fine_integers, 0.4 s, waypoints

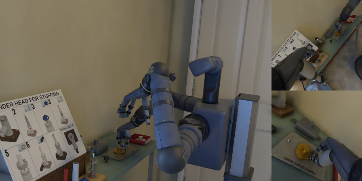R 494 -52 39, 0 0 -100, 100 -1 0, 4, tips 15 34 124, 16 60 125, 7 45 63, -10 43 56, -22 42 51. L 250 350 317, 0 0 -100, -94 34 0, 96, tips 15 12 123, 21 -106 124, 4 -106 125, -13 -107 122, -28 -104 102. Base. Camera -262 1520 669, 40 -90 -19, -91 -42 7
49416,-5194,3877,-22261,-22138,54,374,1526,3354,12404,1564,5969,12495,691,4486,6254,-1011,4294,5605,-2184,4193,5094,25026,34953,31696,18052,-25704,30,9600,1507,1202,12308,2107,-10568,12423,401,-10621,12530,-1250,-10690,12154,-2811,-10439,10221,0,0,0

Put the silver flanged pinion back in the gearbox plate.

49420,-5181,4196,-22260,-22137,65,631,1515,3106,12409,1558,6207,12510,687,4487,6244,-1009,4270,5628,-2124,4137,5139,25038,34962,31690,18052,-25703,29,9600,1507,1201,12308,2107,-10566,12423,401,-10620,12530,-1250,-10690,12154,-2811,-10438,10221,1,6,1
